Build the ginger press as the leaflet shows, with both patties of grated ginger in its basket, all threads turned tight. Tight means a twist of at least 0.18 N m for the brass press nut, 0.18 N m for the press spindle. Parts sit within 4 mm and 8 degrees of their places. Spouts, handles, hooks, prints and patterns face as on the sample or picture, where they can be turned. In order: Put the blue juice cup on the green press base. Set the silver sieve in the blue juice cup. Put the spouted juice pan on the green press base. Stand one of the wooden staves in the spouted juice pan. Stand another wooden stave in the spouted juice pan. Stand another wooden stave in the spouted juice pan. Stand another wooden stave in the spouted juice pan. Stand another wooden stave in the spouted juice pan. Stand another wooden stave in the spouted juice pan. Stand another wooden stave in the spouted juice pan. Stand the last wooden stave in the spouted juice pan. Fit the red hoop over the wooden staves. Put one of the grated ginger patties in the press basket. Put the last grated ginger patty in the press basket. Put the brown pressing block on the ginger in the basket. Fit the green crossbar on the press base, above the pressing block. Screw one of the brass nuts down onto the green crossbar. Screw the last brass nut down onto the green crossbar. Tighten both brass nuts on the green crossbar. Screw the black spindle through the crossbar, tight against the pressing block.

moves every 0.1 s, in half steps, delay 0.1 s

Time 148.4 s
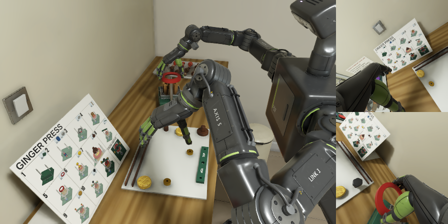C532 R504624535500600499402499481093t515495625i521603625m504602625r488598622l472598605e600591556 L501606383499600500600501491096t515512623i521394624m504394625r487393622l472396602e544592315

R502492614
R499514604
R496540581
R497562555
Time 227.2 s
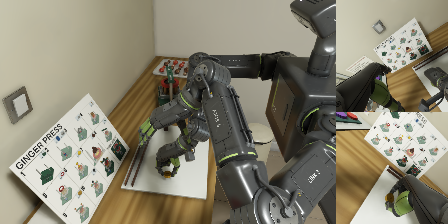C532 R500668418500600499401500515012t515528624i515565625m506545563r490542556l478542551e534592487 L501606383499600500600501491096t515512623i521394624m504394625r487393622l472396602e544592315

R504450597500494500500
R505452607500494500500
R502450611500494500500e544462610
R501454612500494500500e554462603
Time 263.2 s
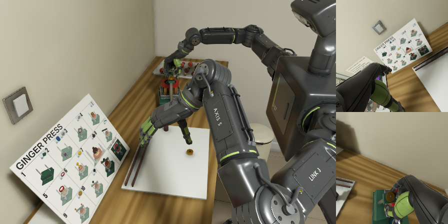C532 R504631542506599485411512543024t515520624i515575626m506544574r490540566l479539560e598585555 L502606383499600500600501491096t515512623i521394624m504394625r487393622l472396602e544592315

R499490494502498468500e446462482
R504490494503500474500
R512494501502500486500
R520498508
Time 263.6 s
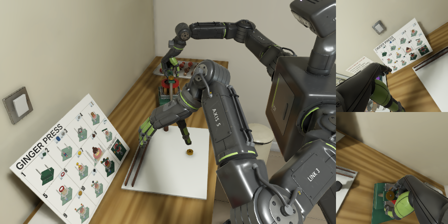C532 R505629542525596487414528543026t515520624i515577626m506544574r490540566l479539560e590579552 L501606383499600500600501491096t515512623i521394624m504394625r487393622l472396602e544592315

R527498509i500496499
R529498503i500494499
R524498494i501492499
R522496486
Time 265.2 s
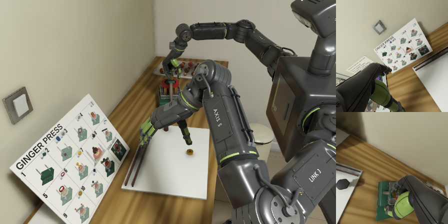C532 R505629537525596487414529542022t515520624i516571625m506544574r490540566l479539560e589580552 L501606383499600500600501491096t515512623i521394624m504394625r487393622l472396602e544592315

R497500526i498507501
R507500528i498505500
R514498522
R519496515i499498500
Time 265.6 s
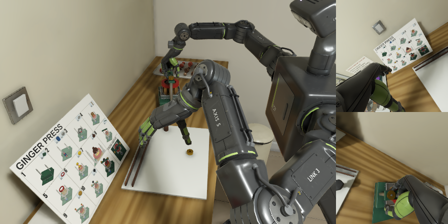C532 R506630542525596487414529543027t515520624i514580626m506544574r490540566l479539560e590580553 L501606383499600500600501491096t515512623i521394624m504394625r487393622l472396602e544592315

R522496507i500497500
R522498500i500495500
R521498494i501494500
R520496487i501493499
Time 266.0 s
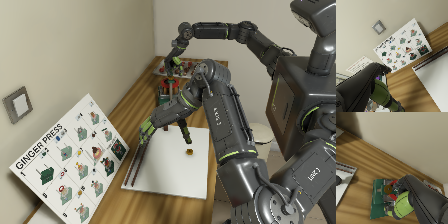C532 R510630544525596487414528543027t515520624i513579626m506544574r490540566l479539560e594582554 L501606383499600500600501491096t515512623i521394624m504394625r487393622l472396602e544592315

R520496481i502492499e510496502
R517496476i502492499
R509496469i502492499
R502496463i503490499
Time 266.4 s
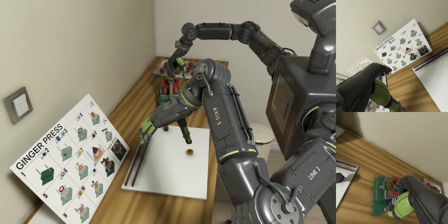C532 R513630541525596487415528544025t515520624i514575625m506544574r490540566l479539560e597582555 L502606384499600500600501491096t515512623i521394624m504394625r487393622l472396602e544592314

R489496465i503493500
R481500476
R478500489i500501501
R479498499i499503501
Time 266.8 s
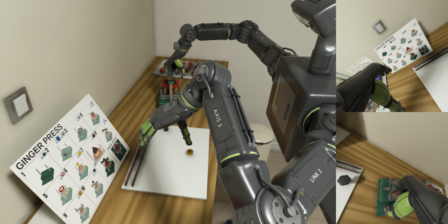C532 R510630535525596487414528543021t515520624i517567625m506544574r490540566l479539560e593580553 L501606383499600500600501492096t515512623i521394624m504394625r487393622l472396602e544592314

R482498505i499505501
R484498508i499507501
R490500507i498510501
Ri498512501
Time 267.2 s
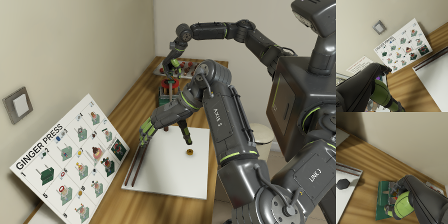C532 R506629536525596487414528542020t515520624i517565624m506544574r490540566l479539560e589579552 L502606383499600500600501491096t515512623i521394624m504394625r487393622l472396602e544592315

Ri497514501
R503500505i498512501
R501500506i497512501
R486502507500500504500i497512501
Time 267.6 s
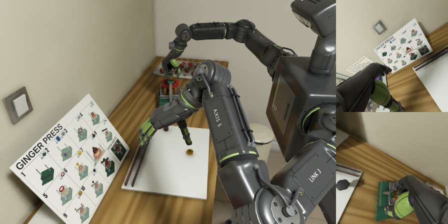C532 R506629536525596487414528542022t515520624i516571625m506544574r490540566l479539560e589579552 L501606383499600500600501491096t515512623i521394624m504394625r487393622l472396602e544592315

R471504513500500509500i497512500
R481504521500502518500i499505500
R501502524498502528500i501495500
R517504520498504539500i502493500
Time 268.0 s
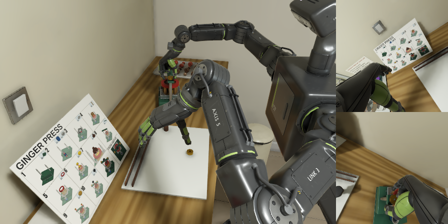C532 R501631540512598486411517543028t515520624i514581626m506544574r490540566l479539560e593582554 L501606383500600500600500491096t515512623i521394624m504394625r487393622l472396602e544592315

R521504514498504544500i501493500
R514502506498502528500
R504500498498502510500
hold
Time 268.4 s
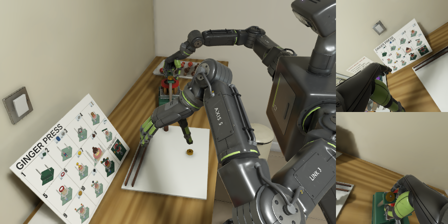C532 R503632542491598484411499545024t515520624i515575626m506544574r490540566l479539560e604588556 L502606383499600500600501491096t515512623i521394624m504394625r487393622l472396602e544592315

hold
hold
hold
R505494497
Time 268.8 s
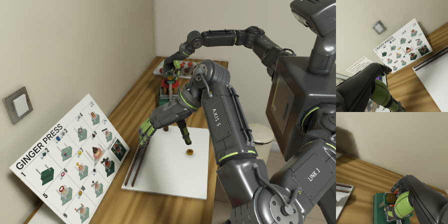C532 R503632542491598484411499545024t515520624i515575626m506544574r490540566l479539560e604588556 L501606383499600500600501491096t515512623i521394624m504394625r487393622l472396602e544592315

R506494495
hold
hold
hold
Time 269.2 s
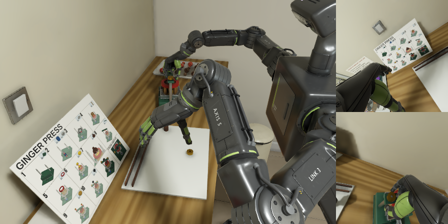C532 R503632542491598484411499545024t515520624i515574626m506544574r490540566l479539560e604588556 L501606383499600500600501491096t515512623i521394624m504394625r487393622l472396602e544592315

hold
Rt500503501i500493500
hold
Rt500503500i500493499
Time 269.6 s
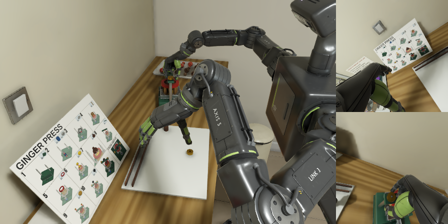C532 R503632542491598484411499545021t515522625i515571626m506544574r490540566l479539560e604588556 L501606383499600500600501491096t515512623i521394624m504394625r487393622l472396602e544592315

Rt500505500i500498499
Rt500505500
hold
Rt500505500
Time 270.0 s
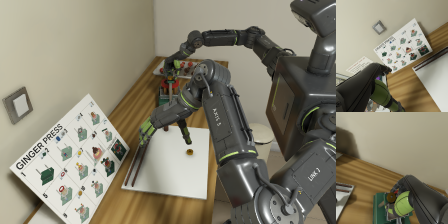C532 R503632542491598484411499545016t515527625i515571625m506544574r490540566l479539560e604588556 L501606383499600500600501491096t515512623i521394624m504394625r487393622l472396602e544592315

R504496498t500505500i500499500
Rt500505500
Rt500504500
Rt500505500
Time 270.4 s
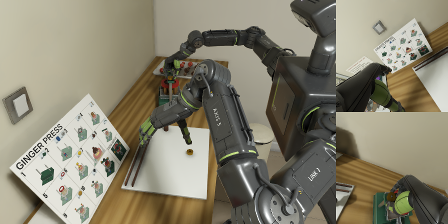C532 R503632542491598484411499545012t515531625i515572626m506544574r490540566l479539560e605588556 L501606383499600500600501491096t515512623i521394624m504394625r487393622l472396602e544592315

Rt501511496i502487497m500500499l500500499
Rt503526489i505471490m500500497r500500497l500500497
Rt505539479i507458481l501500497
Rt505540478i507458479m500500497r500500497
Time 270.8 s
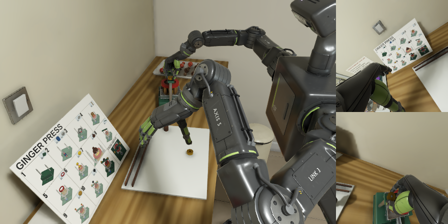C532 R503632542491598484411499545008t516534624i517569625m506544572r490540564l479539557e605588556 L501606383499600500600501491096t515512623i521394624m504394625r487393622l472396602e544592315

Rm500500497r500500497l501501498
Rm500500497l501500498
Rt503537479m500500497r500500497l500500498
R506494504m500500497r500500497l500500498
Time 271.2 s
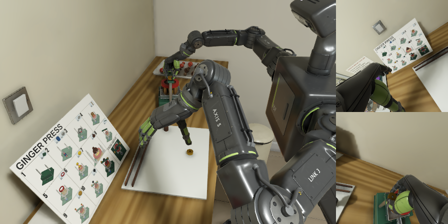C532 R503632541491598484411499545005t517536623i515569625m506544568r490540561l479540555e604588556 L501606383499600500600501491096t515512623i521394624m504394625r487393622l472396602e544592314

hold
R506494504500502500500t502536480m500500497r500501497l500501498
R506494504500512500500
R506494504498522501500
